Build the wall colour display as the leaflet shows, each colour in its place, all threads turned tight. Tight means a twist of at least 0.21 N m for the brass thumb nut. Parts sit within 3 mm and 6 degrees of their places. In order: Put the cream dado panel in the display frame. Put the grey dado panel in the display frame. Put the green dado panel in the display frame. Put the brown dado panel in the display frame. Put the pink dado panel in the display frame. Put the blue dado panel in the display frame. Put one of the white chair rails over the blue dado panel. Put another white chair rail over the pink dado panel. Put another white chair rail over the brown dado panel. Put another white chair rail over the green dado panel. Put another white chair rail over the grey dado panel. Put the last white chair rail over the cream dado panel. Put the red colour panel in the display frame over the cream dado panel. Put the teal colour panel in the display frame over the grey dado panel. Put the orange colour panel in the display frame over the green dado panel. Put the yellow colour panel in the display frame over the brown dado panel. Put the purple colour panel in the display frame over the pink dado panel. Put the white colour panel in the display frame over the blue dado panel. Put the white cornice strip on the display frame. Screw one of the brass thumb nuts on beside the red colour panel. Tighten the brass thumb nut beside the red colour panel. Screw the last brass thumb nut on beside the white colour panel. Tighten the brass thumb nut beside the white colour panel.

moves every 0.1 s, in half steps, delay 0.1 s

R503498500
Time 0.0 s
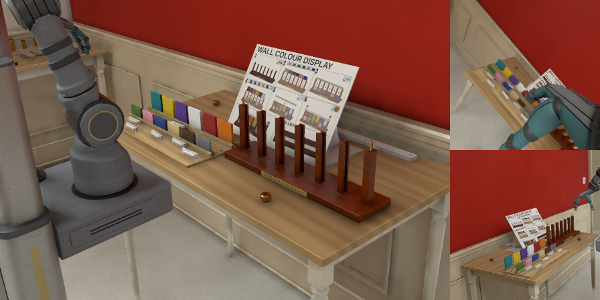C525 R388587608500600500576500565081t513490603i518589604m503590605e404539517

B501505499
B503518496
B505534493
B507546491
B507550491
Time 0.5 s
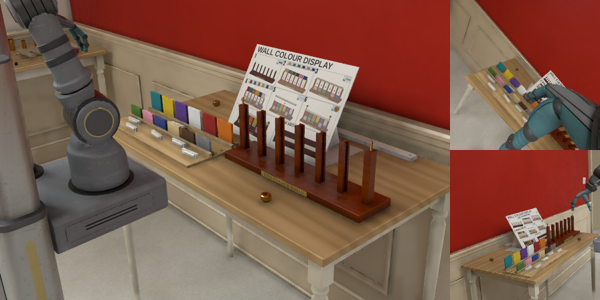C525 R385586616500600500576500565081t513490603i518589604m503590605e400539523

B507545492
B505533494
R507498495 B503516496
hold
hold
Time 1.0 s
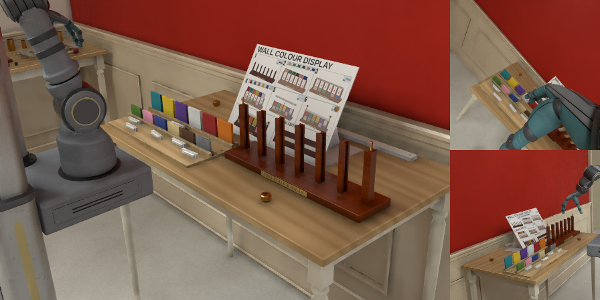C525 R378586632500600500578500563081t513490603i518589604m503590605e390539540

hold
hold
hold
hold
hold
R503508500e500508500
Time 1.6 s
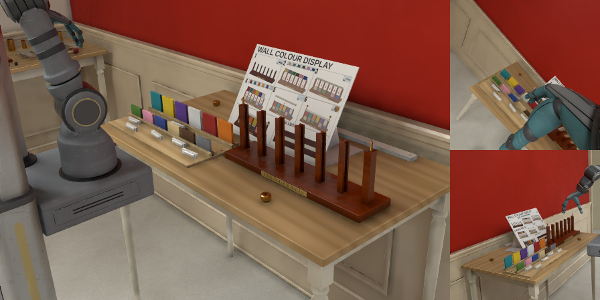C525 R378586631500600500578500563081t513490603i518589604m503590605e390539540

R503524500e500524500
R503542500e500540500
R503556500e499550499
R503560500e499552499
R504558498e499552499
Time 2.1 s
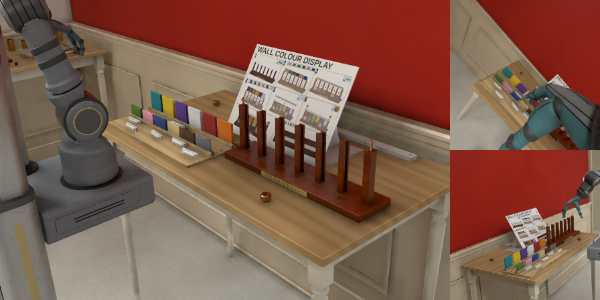C525 R378594631500600500578500563081t513490603i518589604m503590605e390545540

R504550498e500552500
R503538500e503552500
R503522500e501536501
hold
hold
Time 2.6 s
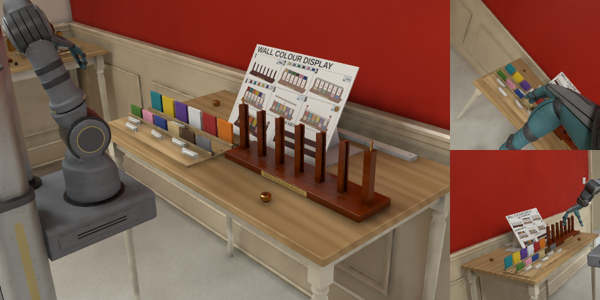C525 R378603631500600500578500563081t513490603i518589604m503590605e390556540

hold
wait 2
E492499
E469497
E442494
E424492
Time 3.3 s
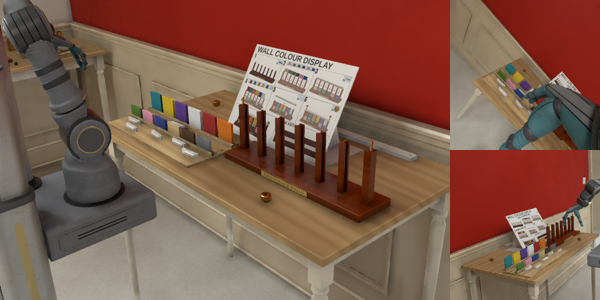C525 R378603631500600500578500563081t513490603i518589604m503590605e390556540

E428493
E451495
hold
hold
hold
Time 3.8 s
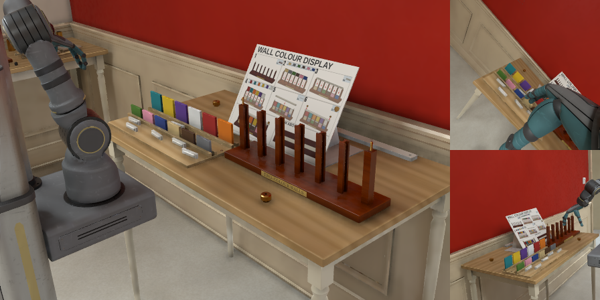C525 R378603631500600500578500563081t513490603i518589604m503590605e390556540

hold
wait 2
R510504506t500503501i500497501m500497500
R522510515t500509501i500491501m500491500
R541522531t500512501i500489501m500488500
R560534545t500512500i500488500m500488500
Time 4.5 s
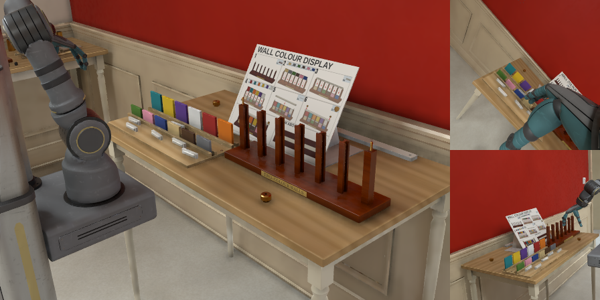C525 R380605633500600500578500563076t513495605i518583606m503584605e390556542

R585552557t500511500i500490500m500488500
R605564561t500511500i500489500m500488500
R621574554t500506500i500497500m500498500
R628578541t501519498i500489499m500495499
R634580527t500503500i500497500m500496500
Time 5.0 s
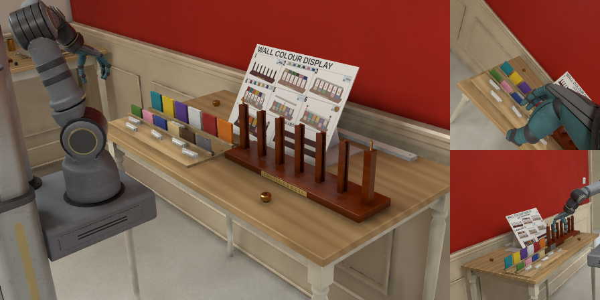C525 R397615644500600499578500563047t513509605i518569606m503569605e391556548

R638578515t500510499i500492499m500494499
R642576506t500495500i500501500m500498500
R644572505t500496500
R643570507502498501500
R639570512
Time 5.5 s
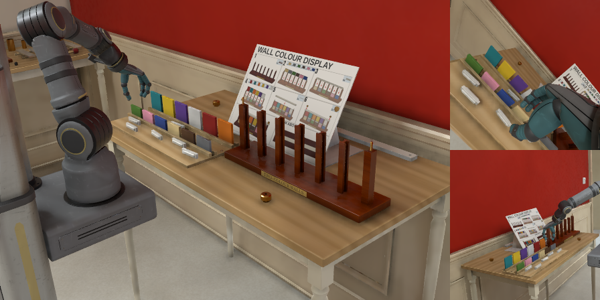C525 R426632648500600499578500563036t513516604i518564605m503565605e393557557

R622566513
R600562513
R567550511
R538540506
R516522502
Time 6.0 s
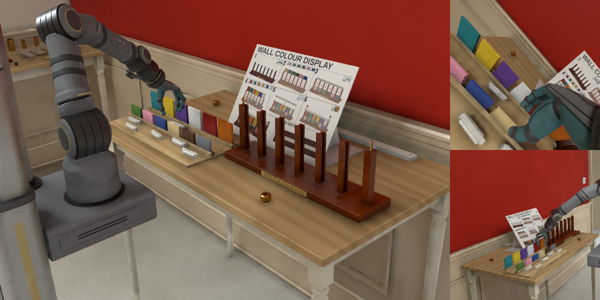C525 R451647650500600499577501563039t513513604i518565605m503566605e399562573

R506510500
hold
R503500499
hold
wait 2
R503498499
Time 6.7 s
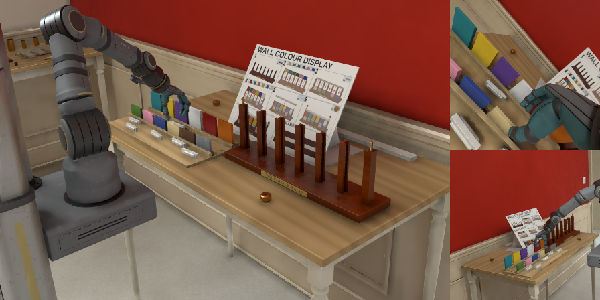C525 R453649651500600500577500563039t513513604i518565605m503566605e399563574

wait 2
R500502500t500505500i500495500m500495500
R497510501t500511500i500489500m500489500
R492522503500502500500t500503500i500499500m500500501
R492534503t500507499i500497499m500499500
R492542503t500501500i500497500m500497500
R497544501t500503500i500496500
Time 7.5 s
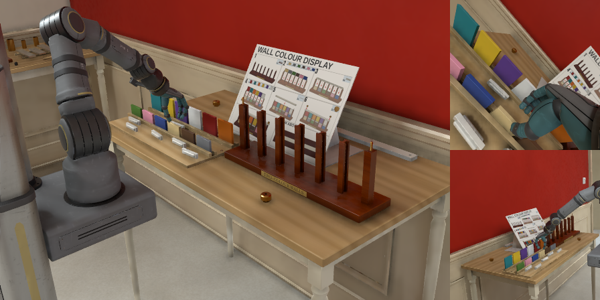C525 R451653651500600500578500563027t513521604i518559605m503561605e397565577

R498536499t500502501i500497501m500495500
R501524498t500499500i500501500m500499500
R501512498t500504499i500497499m500499499
Rt500502500i500498500m500498500
Rt500503500i500497500m500499500
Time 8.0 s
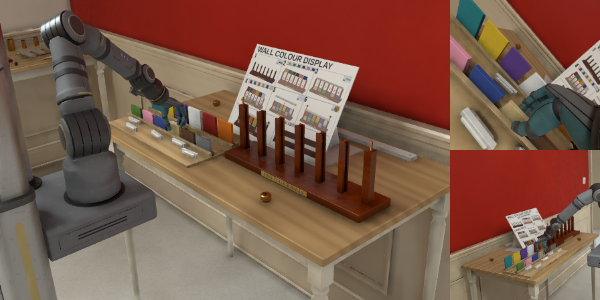C525 R451660651500600500578500563021t513522604i518556605m503556605e397567580

Rt500505499i500496499m500498500
Rt499500500i500499500m500499500
Rt500504500i500497500m500497500
Ri500497500
Rt500503501i500497500m500497500
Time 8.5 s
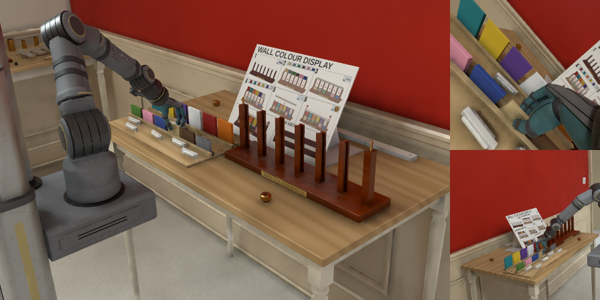C525 R451660651500600500578500563013t513527604i518552605m504553605e397567580

Rt500504500i500497500m500497500
Rt500504500i500497500m500497500
Rt501505500m500497500
Rt500505500i500497500m500496500
Rt500507499m500496499
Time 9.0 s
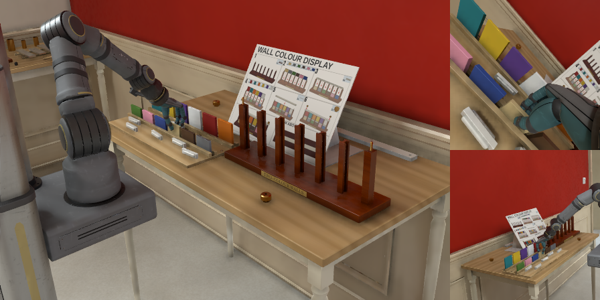C525 R451660651500600500578500563006t513531605i518549605m504549605e397567580

R503500499t500509498i501497500m500496499
Ri500496499m500495498
Rt499508498
Rt498506498
hold
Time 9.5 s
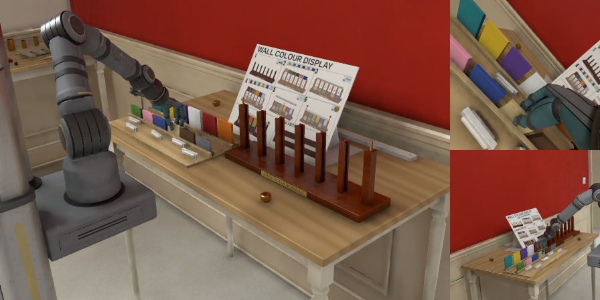C525 R451660651500600500578500563004t513532605i518548606m503548606e397567580

hold
R503488499
R503470499
R503436499502500501500e509474465
R505408498e516464448
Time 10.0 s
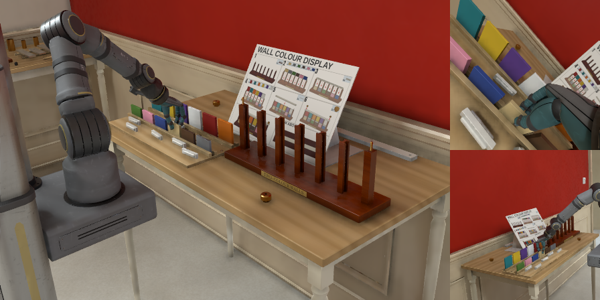C525 R451657651500600500578500563004t512531605i518548606m503548606e397565577

R520380493504502501500
R541366484504502501500
R569364471506500502500
R591374459506500502500
R614392444506500502500
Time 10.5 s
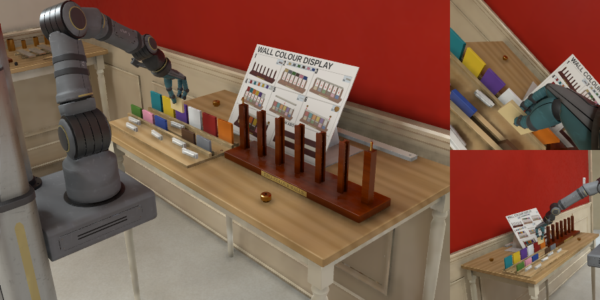C525 R458631649499600503578499562004t512531605i518548606m503548605e406556563

R625408433506500500500
R631426423508500501500
R634442415508502501500
R633458406506502502500
R632472399506500502500e528504505
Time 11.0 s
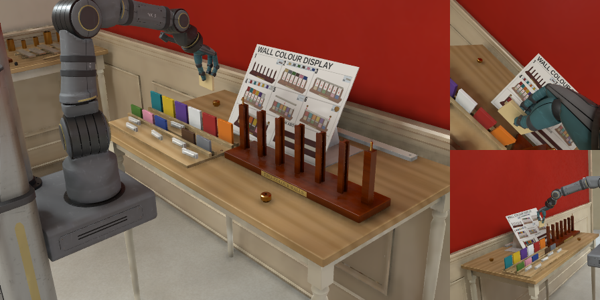C525 R485613633498600509579497562004t512531605i518548606m503548605e415554555

R625490394506500500500e532506511
R616508391e533508519
R592526403504500500500e529510524
R565540422e524510527
R536544452e516510524
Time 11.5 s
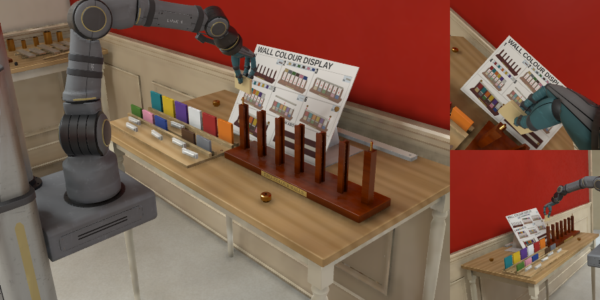C525 R508612613496599512579495562004t512531605i518548606m503548605e420556558

R518538475e508506518
R506524491e504504512
hold
hold
hold
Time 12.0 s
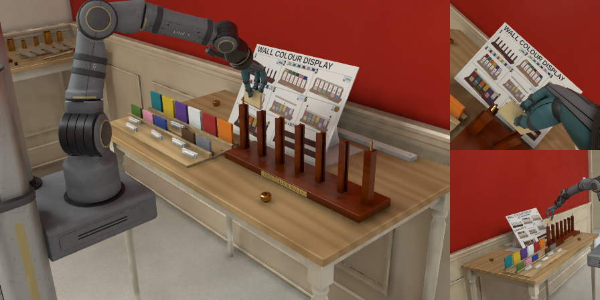C525 R513619607496599513578495562004t512531605i518548606m503548605e422557562

R502500501
R503504503498500506500
R504508506496498511500
R504512506496498511500
R502514505
R500512500
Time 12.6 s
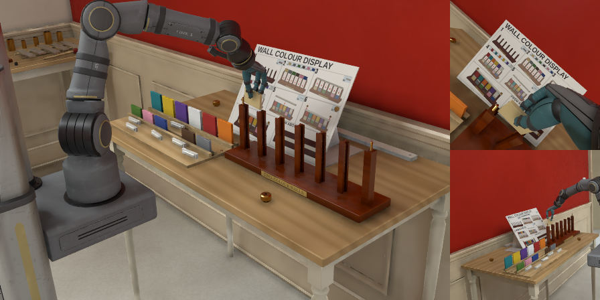C525 R513621607491599510578500562004t512531605i518548606m503548605e424559565

R501508496e501506513
R504506495496500499500
R500506500491500494500
R499508504488500491500
R496510505487500489500
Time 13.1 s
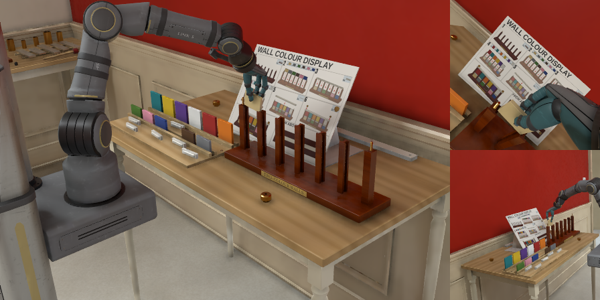C525 R513623607493599508578501563004t512531605i518548606m503548605e423559568

R496508505488500491500
R499504504
hold
hold
hold
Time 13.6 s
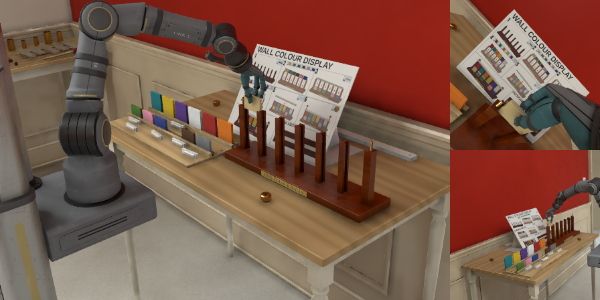C525 R513624608498600501578501562004t512531605i518548606m503548606e422560569

R501508498
R501520498501500498500
R498544499
R498564499500500496500
R500584500
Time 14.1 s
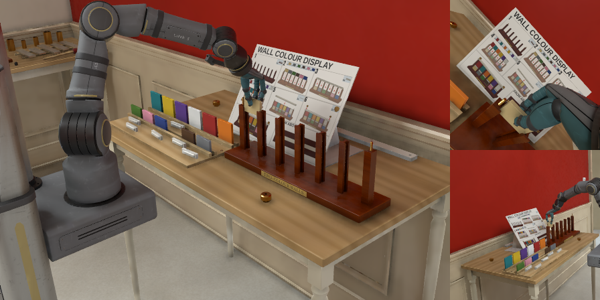C525 R512629608498600502578500563004t512531605i518548606m503548605e422560570

R501596498e521520530
R501600498e523528541
R501596498e520534549
R501580498e517534545
R501562498e513530539
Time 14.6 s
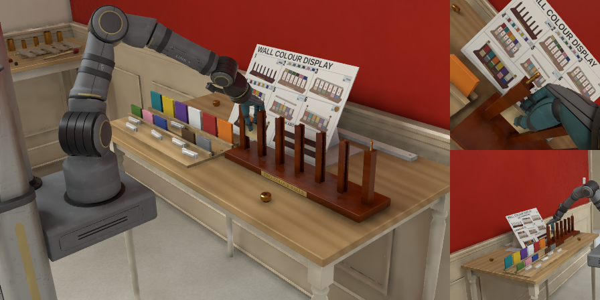C525 R512647608499600501578500563004t512531605i518548606m503548605e426564576

R501540498e505524530
R502524501e502518522
Re499510513
R502504501
hold
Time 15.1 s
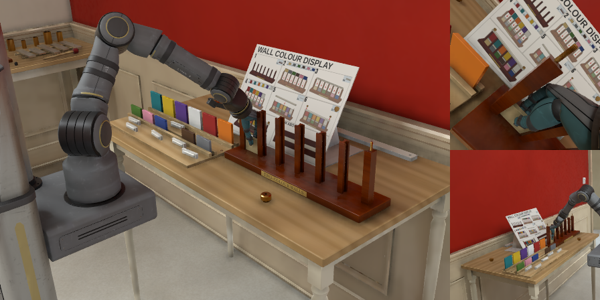C525 R512656608500600501578499562004t512531605i518548606m503547605e427569582

hold
R501502498t499503499i500498500m500497499
Rt500501500i500499500m500499500e496506509
Rt500499500i500501500m500501500
R500498500t500499500m500502500e492510514
R500486500t500498500i500502500m500502500e489502506
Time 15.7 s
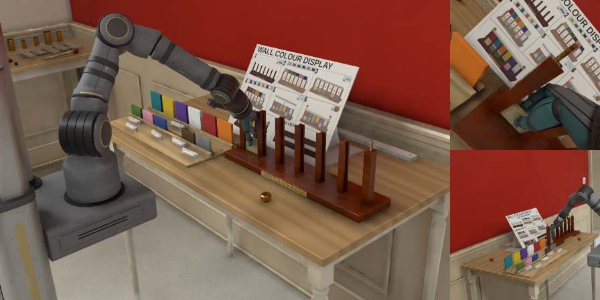C525 R512657608500600501578499562006t512529606i518548606m503548606e427570583

R500470500t500498500i500503500m500503500
R500440500t500494500i500506500m500505500
R503410499t501491499i500510500m500510500
R503386499t501487499i500514500m500514500
R500378500t501488499m500512500
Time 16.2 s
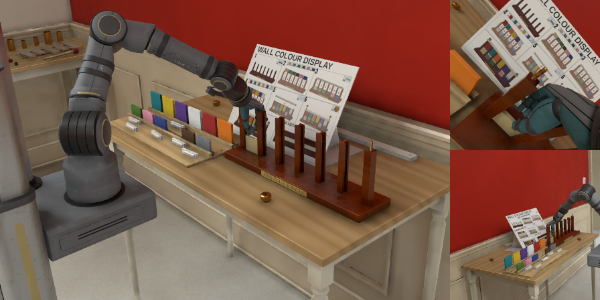C525 R512643608500600502578499563025t512521605i518558606m503558606e422567582

R491384505
R480394512t500496500e463478475
R462414526t500499500
R448432540
R436466552
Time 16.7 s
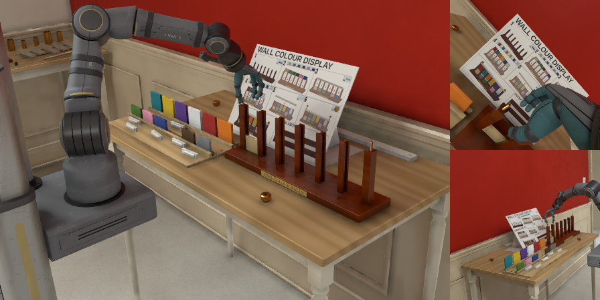C525 R508622611500600501578499562040t513513605i518565606m503566605e415563577

R433498555
R428540547
R426572535
R424596518497500501500e452506496
R427606499e461502489
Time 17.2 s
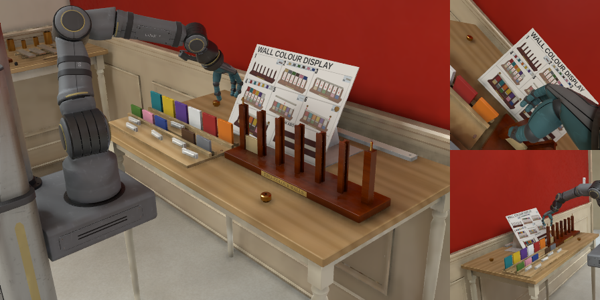C525 R491629621500600501578499562040t513513605i518565606m503566605e401564577

R434606483e476494480
R441596475e492484471
R456574474e504484474
R471550480e508486480
R487526489
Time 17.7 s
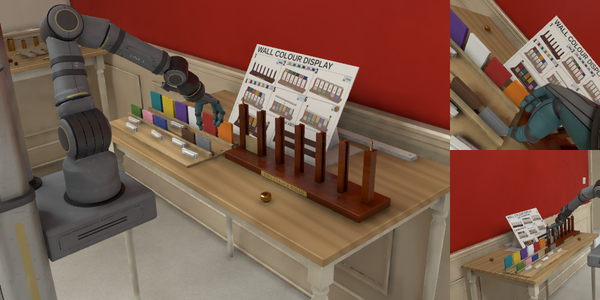C525 R480647617500600501578500562040t513513605i518565606m503566605e398562573

R496512494
hold
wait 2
R499502504t500504500i499495500m500497500
R495508507t500509500i499493500m500491500
R490518513t500511500i500493500m500489500
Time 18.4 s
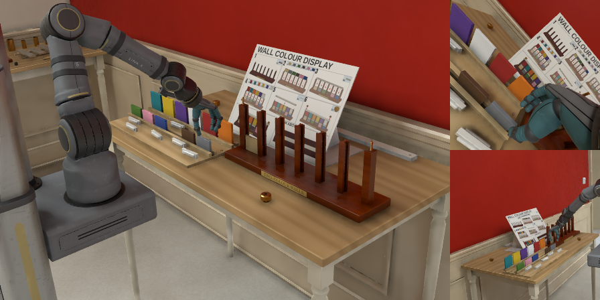C525 R478650617500600500578500562039t513513605i518564606m503565605e399561571

R489530517t500505500i500493500m500494500
R489540517498498499500t500505500m500495500
R492544510t500503499i500495499m500498499
R496536505t500502500i500498500m500498500
R499526502t500501500
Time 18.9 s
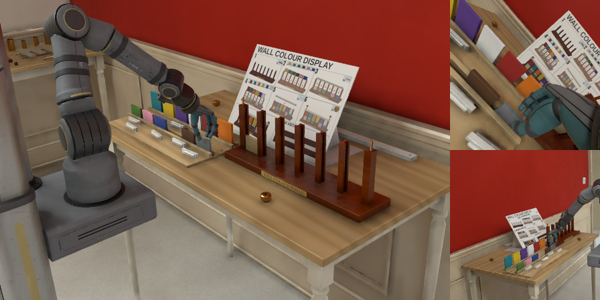C525 R476657620500600499578500563017t513524604i518554606m503554605e403562574

Ri500501500
hold
hold
hold
Rt500504500i501497500m500497500
hold
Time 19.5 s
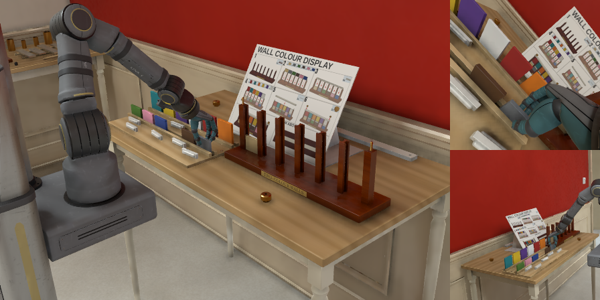C525 R476660620500600499578500563016t513525605i518554606m503554606e405562574

Rt500505500m500497500
R501500498t500505500i500497500m500496500
Rt500506499m500496499
Rt501506499i499497500m500496499
Rt501506499i499497500m501495499
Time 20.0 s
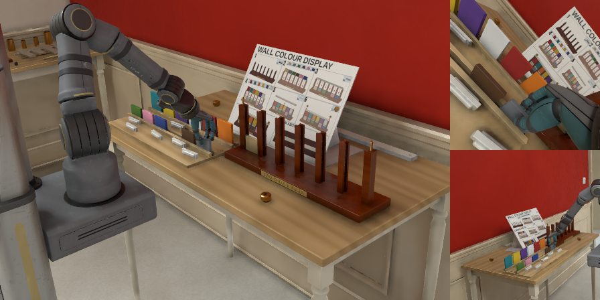C525 R476660620500600499578500563006t513531605i518550606m503549605e405562574

Rt501507498i499497499m501495498
Rt500508498i500496499
Rt500509497i500495498m500496498
Rt499509497
Ri500496499
hold
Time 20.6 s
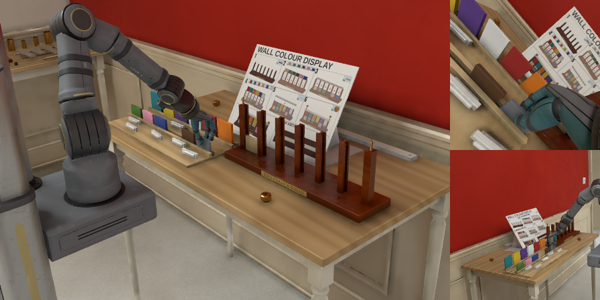C525 R476660620500600499578500563004t513532605i518549605m503548605e405562574

R502498501
R502488501
R504474501
R509448504
R518422509501500498500
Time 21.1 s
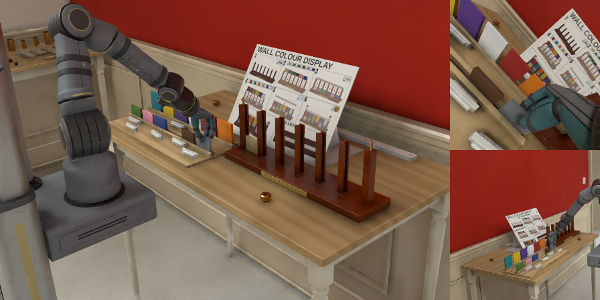C525 R476657620500600500578500563004t513532605i518549606m503548605e404561573

R532392517499500497500
R546374525498500495500
R557362525
R563360520496502494500
R568370503496502494500
